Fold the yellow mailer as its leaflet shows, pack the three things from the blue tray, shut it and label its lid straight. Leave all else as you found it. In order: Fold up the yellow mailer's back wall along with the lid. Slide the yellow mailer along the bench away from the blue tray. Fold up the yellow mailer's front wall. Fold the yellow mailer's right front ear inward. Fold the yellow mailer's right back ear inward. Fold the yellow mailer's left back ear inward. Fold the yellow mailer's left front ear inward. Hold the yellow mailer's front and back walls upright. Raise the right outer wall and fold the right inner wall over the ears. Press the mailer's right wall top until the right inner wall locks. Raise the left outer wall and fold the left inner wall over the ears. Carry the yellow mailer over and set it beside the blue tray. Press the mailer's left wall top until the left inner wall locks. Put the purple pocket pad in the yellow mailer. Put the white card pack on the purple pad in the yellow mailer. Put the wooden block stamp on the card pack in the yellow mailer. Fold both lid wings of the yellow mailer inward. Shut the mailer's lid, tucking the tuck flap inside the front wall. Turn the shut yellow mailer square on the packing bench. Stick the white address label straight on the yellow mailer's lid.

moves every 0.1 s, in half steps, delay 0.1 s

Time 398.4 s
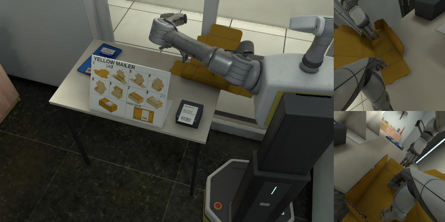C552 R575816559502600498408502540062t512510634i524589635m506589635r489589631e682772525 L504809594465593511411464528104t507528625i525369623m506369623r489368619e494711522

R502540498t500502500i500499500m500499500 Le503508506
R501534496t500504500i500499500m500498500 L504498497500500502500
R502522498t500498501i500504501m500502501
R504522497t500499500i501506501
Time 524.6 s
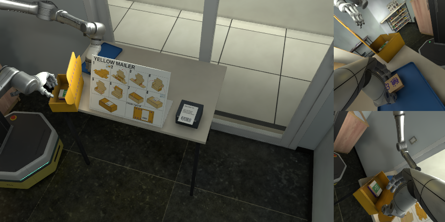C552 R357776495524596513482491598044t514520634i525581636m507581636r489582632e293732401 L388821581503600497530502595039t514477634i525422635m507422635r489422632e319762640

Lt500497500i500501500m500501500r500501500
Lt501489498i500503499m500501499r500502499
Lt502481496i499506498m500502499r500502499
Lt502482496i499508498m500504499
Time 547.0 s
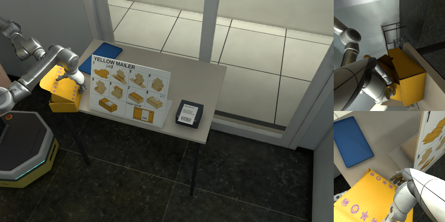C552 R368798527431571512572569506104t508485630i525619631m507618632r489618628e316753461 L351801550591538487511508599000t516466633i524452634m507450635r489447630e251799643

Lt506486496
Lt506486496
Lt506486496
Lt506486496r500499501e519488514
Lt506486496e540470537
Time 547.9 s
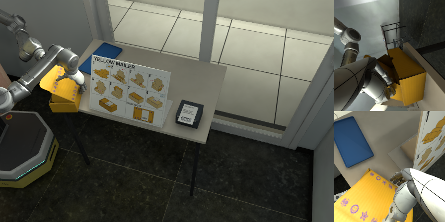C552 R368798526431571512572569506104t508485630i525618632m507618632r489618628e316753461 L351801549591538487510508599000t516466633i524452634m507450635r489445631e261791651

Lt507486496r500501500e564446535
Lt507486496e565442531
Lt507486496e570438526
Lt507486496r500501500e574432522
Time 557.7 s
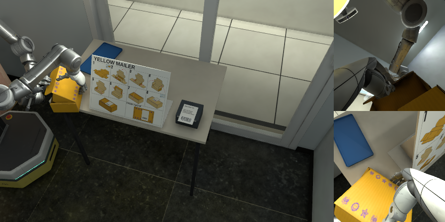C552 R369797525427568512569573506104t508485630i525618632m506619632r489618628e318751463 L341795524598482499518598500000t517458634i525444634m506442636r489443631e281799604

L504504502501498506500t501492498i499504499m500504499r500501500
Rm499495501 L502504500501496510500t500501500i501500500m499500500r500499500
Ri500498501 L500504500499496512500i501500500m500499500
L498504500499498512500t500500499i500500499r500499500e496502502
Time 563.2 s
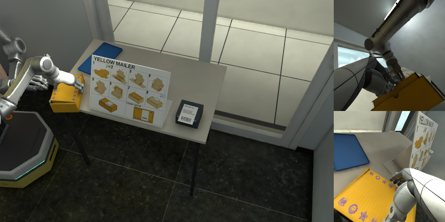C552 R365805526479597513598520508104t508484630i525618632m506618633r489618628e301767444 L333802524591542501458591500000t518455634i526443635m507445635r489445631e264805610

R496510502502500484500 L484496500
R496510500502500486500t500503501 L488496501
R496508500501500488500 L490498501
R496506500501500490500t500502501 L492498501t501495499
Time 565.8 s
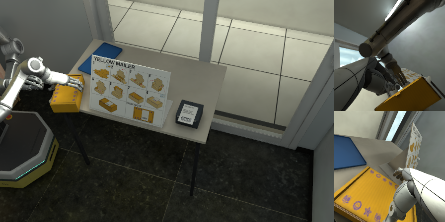C552 R362808526499600509600501502104t506465618i525636618m507637618r489637614e295774444 L329801524591542501458591500000t518454635i525443635m507445635r489445631e261806610

R498524500
R498512502
hold
hold
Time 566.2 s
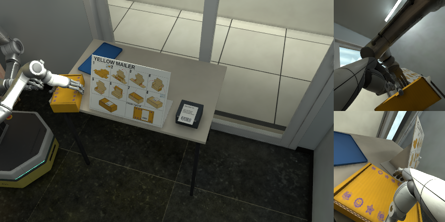C552 R362812526499600508600501502104t506464617i525636618m507637618r489637614e294775444 L328801524591542501458591500000t518454635i525443635m507445635r489445631e261806610

hold
R498496500t500501500i500496504m500496504r500496504
R498494500t500501500i500495504m500495504
R498492500t500499500i500495505m500495505r500495504
R500492500500498498500t500499499i500495504m500495504r500495504
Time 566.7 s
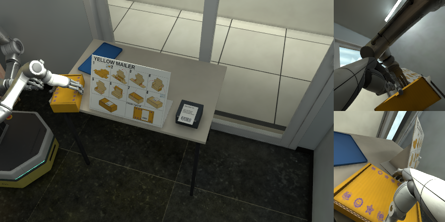C552 R362812526499600508600501502104t506465617i525632621m507633622r489633618e294775444 L329801524591542501458591500000t518454635i525443635m507445635r489445631e261806610

R500492500i500495504m500495504r500495504
R498494500500500498500i500494504m500494504r500495504
Ri500495504m500495504r500495504
Ri500495504m500495504r500495504
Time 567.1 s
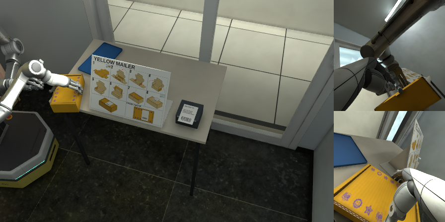C552 R362811525500600509600500502104t506464617i525626626m507626627r489627623e294775443 L329801524591542501458591500000t518454635i525443635m507445635r489445631e261806610

Ri500495504m500495504r500495504
Ri500493504m500494503r500494504
Ri500498500m500494503r500493503
Rt500502502i500494502m500498500r500493503
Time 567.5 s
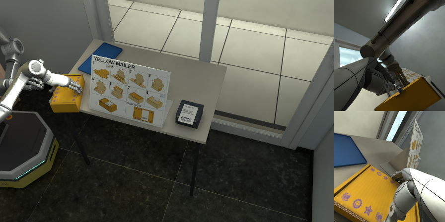C552 R362811525500600509600500502104t506464617i525622630m507620631r489620628e294775443 L329801524591543501457591500000t518454635i525443635m507445635r489445631e261806610

Rt499505503i500494502m500499499r500498501
Rt499508505i500492503m500498499r500498500
R498500500t499507504m500498500r500497501
Rt499505503
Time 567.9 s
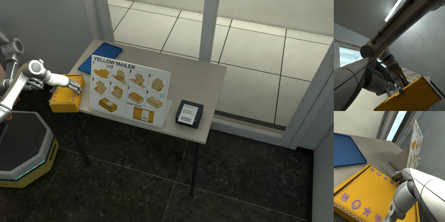C552 R362811525500600509600500502104t506467619i525619631m506619631r489618629e294775443 L329801524591542501458591500000t518454635i525443635m507445635r489445631e261806610

R500502500t499503502i500495503m500498502r500499500
R502502500t499503502m500498501r500498501
R502504500t499504502i500495502m500499501
R504504500t499504502r500499500
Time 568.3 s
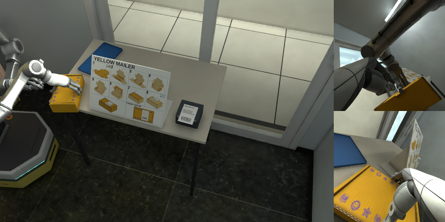C552 R362810525500600509600500502104t506466619i525618632m506617632r489616630e294775443 L328801524591542501458591500000t518454635i525443635m507445635r489445631e261806610

Rt499505503r500499500
Rt499506504i500497501
Rt499507505i500498501r500501500
Rt499507504
Rt499506504
R502504502500498500500t499506504r500499500
R500502502500492500500t499507505
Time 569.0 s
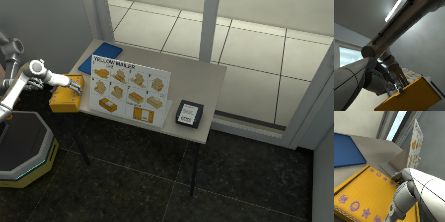C552 R363811525500600509600500502104t506466618i525617633m506617632r489616630e294775444 L328801524591542501458591500000t518454635i525443635m507445635r489445631e261806610

R500502504500488498500t500507505
R499502506500486498500t500507504r500501500
R500502504500484498500t500507504
R499502506500482498500t500507505i500497501
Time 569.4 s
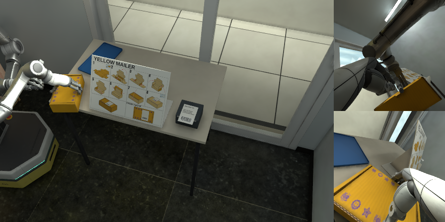C552 R363811526499600508600501509104t506465618i524618632m506617632r489615630e295774443 L328801524591542501458591500000t518454635i525443635m507445635r489445631e261806610

R499500506500478498500t500508505r500499500
R499502508500472498500
R499502510502468498500t499508505i502496501
R499504510502468498500t499508505r500501500
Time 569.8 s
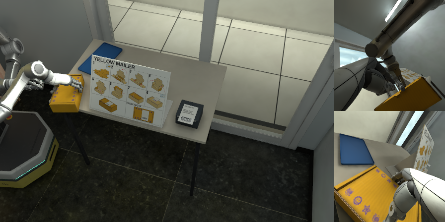C552 R363810527497600508597501523104t506465618i523619632m506617632r489615630e296771440 L328801524591542501458591500000t518454635i525443635m507445635r489445631e261806610

R499504510502466496500t499507505i501494502e510476481
R499504510502466496500t499508505i500494502m500499500
R499504508502466496500t499508505r500499500
R501502508502466496500t499509505i501493502m500497501
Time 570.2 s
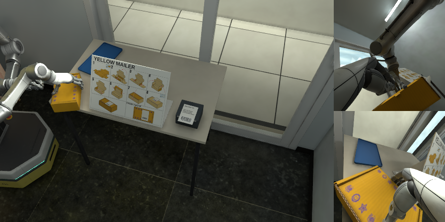C552 R363810529495600507590501545104t506468620i524616633m506617632r489616630e299765437 L329801524591543501457591500000t518454635i525443635m507445635r489445631e261807610

R501504508502466498500t499510506
R503506508502466498500t499513505i501493502m500497501
R507510511504466496500t499510505i501491504m500496502
R509512509507466495500t499508504i502490504m500496502
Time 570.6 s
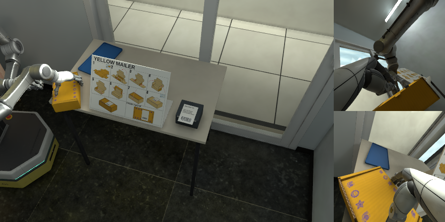C552 R363809531492600504577503564104t507476626i523614633m506614633r489615630e303758436 L328801524591542501458591500000t518454635i525443635m507445635r489445631e261806610

R507512509507464495500t499506503i502492503
R503514506506464497500t499505502i503496501m500500501r500501500
R503514506506464497500t499503501
R505514507506462497500t500502501i504498501m500502500
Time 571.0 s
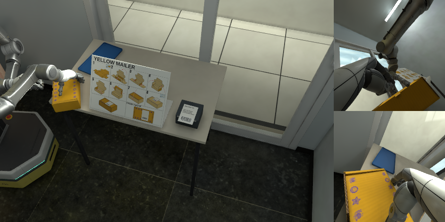C552 R365809533491600503561503579104t507474626i521611635m506610635r489615630e308751437 L328801524591542501458591500000t518454635i525443635m507445635r489445631e261806610

R507514507506460497500t500502501
R507514507506462497500
R505514507506464497500t500504502
R501514506506466499500
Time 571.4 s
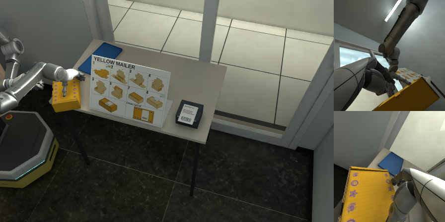C552 R368809534491600501542503591104t506471624i521612635m506612635r489616630e312745440 L328801524591542501458591500000t518454635i525443635m507445635r489445631e261807610

R499516508508470499500t500503502
R495516508508480499500i505498501
Ri505508496m500508495r500505497
R494514501t500508504i504507496
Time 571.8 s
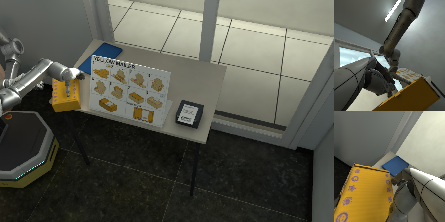C552 R369809535491600500528503596104t506469623i520611635m506612635r489616630e315742443 L328801524591542501458591500000t518454635i525443635m507445635r489445631e261807610

Rt500509505i504505497m500505497
R496512502506492501500t500516507i504489503m500491504r500499501 L500500498
R501506506500492502500t499529510i503481505m500485505r500497501e510494517 L505506494500498502500
R507500511492492503500t499536511i503477505m500485503r500495502 L507510489499498506500
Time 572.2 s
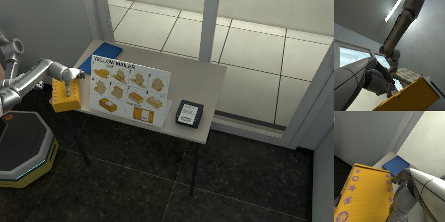C552 R369809535491600499527504596104t506470624i520614634m506617632r489621627e315742444 L328801524591542501458591500000t518454635i525443635m507445635r489445631e261807609

R507494513487492505500t499536509i502482503m500490501r500495501 L508514485499498508500
R505492513487494505500t499533506i502488502 L506518481499498510500
R498492514488502503500t500532501r500498501 L509520477501498512500
R494494513490510501500t498518500i502502500m500501501r500501500 L509520477501498512500
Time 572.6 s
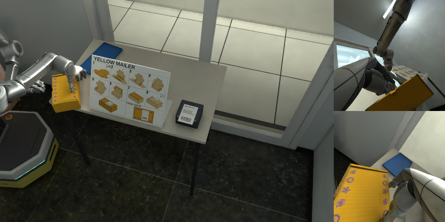C552 R372807537487598486525516595077t511502635i522590639m506601636r489615629e321736452 L331805520588548503452588498000t518454635i525443635m507445635r489445631e260807603

R490498517490518501500t497504501i502509499m500505501 L510520479499498510500
R486500519490522499500t496493502i502512498m500506500r500502500 L508518479499500510500
R486498517490524499500t497490501i501509498m500500499r500502500 L510516485499500508500e508498481
R486498515490524499500t498484498i501511497m500503499r500493502 L509514491499500506500e509496487
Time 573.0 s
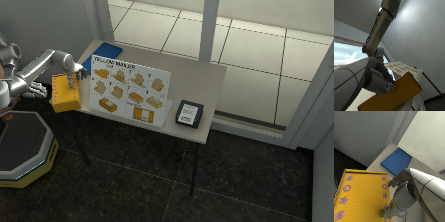C552 R370807539485597480538524589077t511508636i524598639m506606636r489616629e322735455 L333810515583555504445584498000t518454635i525443635m507445635r489445631e260807598

R486498517490524499500t498484497i501513497m500506499r500495502 L513514495500500504500e509496493
R489500513492516499500t498487497i501513496m500508499r500498502 L510508499500500502500e506498497
Le504500498
R498498502
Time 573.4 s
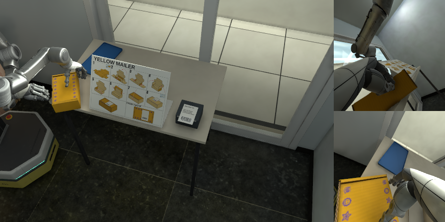C552 R368807542482596477550529581101t509492634i525608636m506611635r489612631e323734457 L335813514582557504443582497000t518454635i525443635m507445635r489445631e261807597

Ri500504499
R498498502500502500500 L498500500
L500502500
R493500505496506500500 L504504502
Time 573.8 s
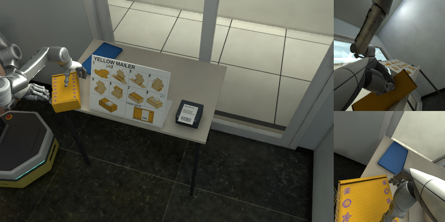C552 R368807542482595476551530581104t509490633i525611635m506613635r489613632e323734458 L335813514582557504443582497000t518454635i525443635m507445635r489445631e261807597

R491500509494514499500 L510506503
R491498509494514497500 L510508503
R493498505496508500500
R496500502498502500500
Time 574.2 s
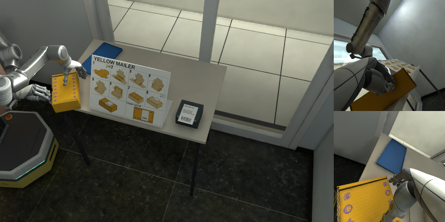C552 R367807543481595475557532576104t509490633i525612635m506613635r489613632e323735459 L337814514582557504443582497000t518454635i525443635m507445635r489445631e262807597

R498500502
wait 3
R498498502
hold
R498498502
hold
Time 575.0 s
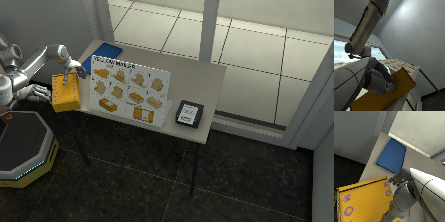C552 R366807544480595474558532575104t509490633i525612635m506613635r489613632e323735460 L337814514582557504443582497000t518454635i525443635m507445635r489445631e262807597

hold
R491498505500496500500 L510498497500502500500
R483498510500492500500 L521498494
R482498514500490500500 L525498493500502502500
R485498512500490500500 L525498491500504502500
